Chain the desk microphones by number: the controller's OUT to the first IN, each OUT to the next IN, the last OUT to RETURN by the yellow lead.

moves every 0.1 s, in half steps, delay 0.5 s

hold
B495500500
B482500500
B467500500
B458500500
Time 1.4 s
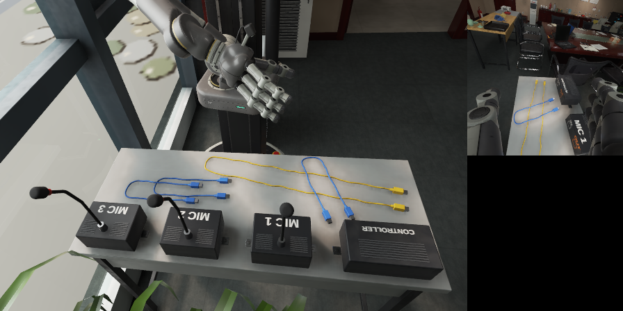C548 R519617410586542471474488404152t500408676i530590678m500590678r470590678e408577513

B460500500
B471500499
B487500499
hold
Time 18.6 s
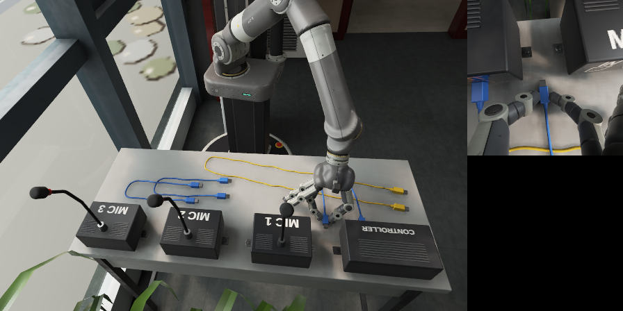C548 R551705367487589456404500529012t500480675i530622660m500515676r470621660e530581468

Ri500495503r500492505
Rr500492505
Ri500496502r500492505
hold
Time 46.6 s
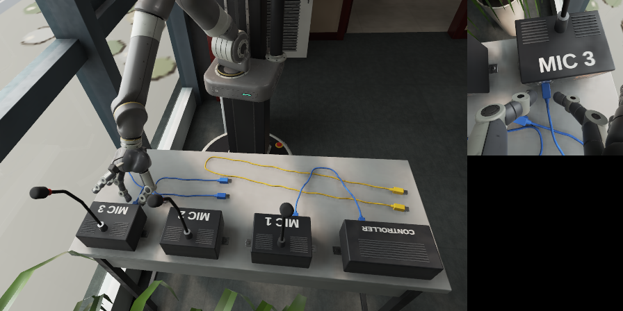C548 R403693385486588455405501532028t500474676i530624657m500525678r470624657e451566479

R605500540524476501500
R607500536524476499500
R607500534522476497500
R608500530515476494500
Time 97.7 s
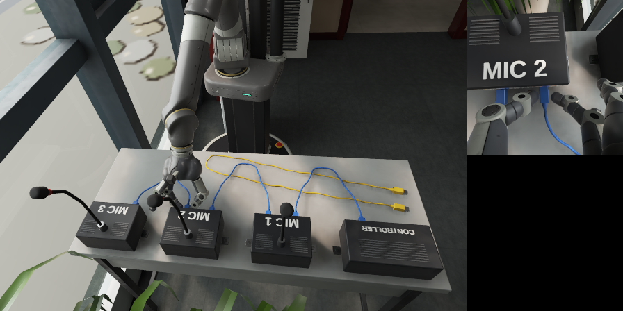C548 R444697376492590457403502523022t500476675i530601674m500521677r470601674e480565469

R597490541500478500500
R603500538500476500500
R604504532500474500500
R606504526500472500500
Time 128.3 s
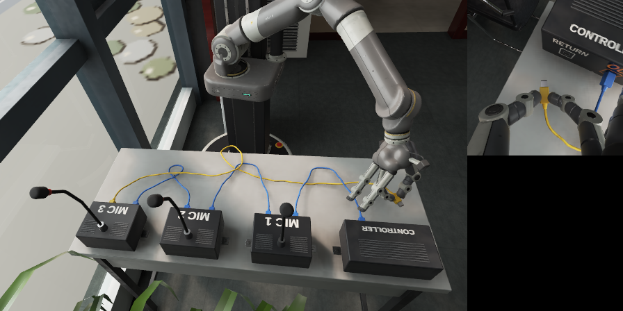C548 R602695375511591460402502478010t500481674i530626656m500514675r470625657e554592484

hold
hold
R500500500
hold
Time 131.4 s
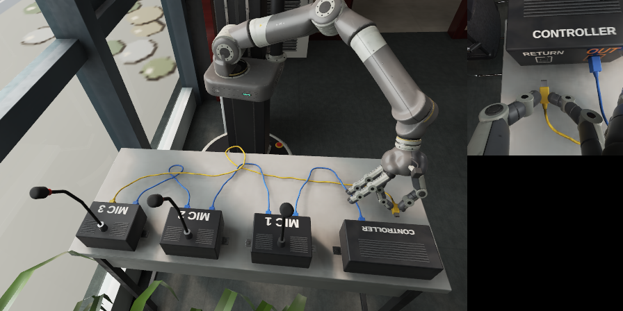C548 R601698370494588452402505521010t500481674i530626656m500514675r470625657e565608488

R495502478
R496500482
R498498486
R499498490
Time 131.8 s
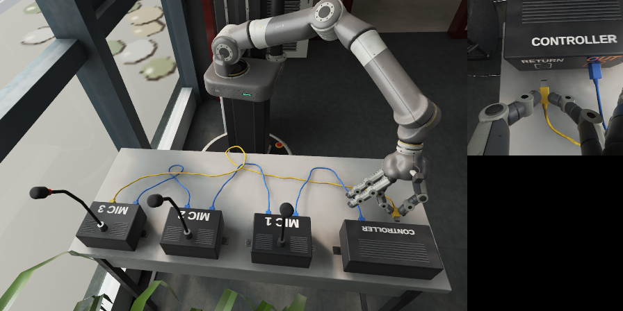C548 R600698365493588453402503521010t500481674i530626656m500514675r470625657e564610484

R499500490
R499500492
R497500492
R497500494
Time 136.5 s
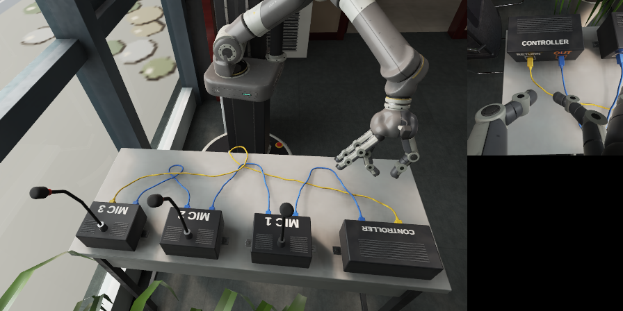C548 R590672385494588453402504521027t500474676i530625657m500524678r470625657e557586506

hold
hold
hold
hold
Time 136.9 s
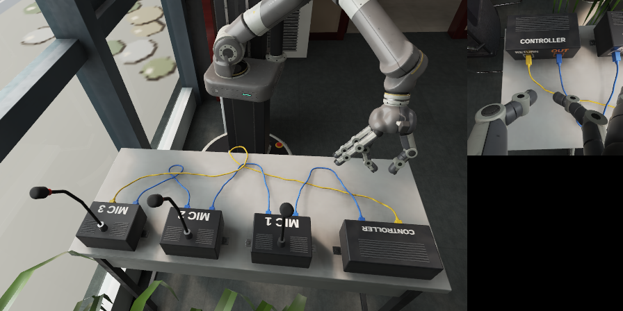C548 R590672386493588453402503521027t500474676i530625657m500524678r470625657e557585506

hold
hold
hold
hold
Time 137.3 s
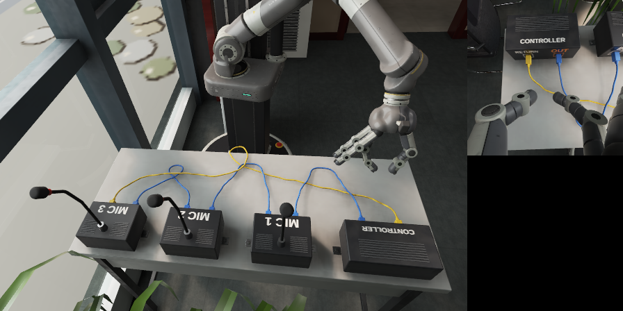C548 R590672386493588453402503521027t500474676i530625657m500524678r470625657e557586506

hold
hold
hold
hold
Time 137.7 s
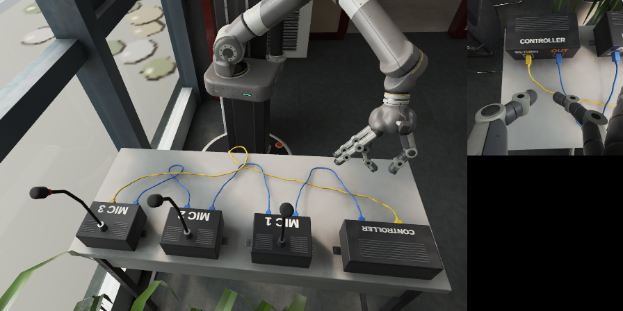C548 R590672386493588453402503521027t500474676i530625657m500524678r470625657e557586506

done
